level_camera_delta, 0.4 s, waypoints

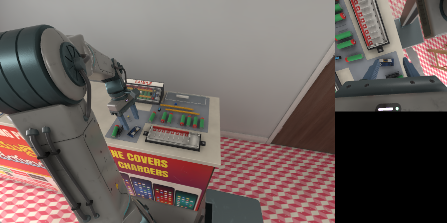R -150 484 465, 21 97 -14, -43 -4 -90, 61. Base. Head -77 42. Camera 584, 0 68 74, 100 0 0

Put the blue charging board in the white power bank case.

R507511509503509498500 B500500500
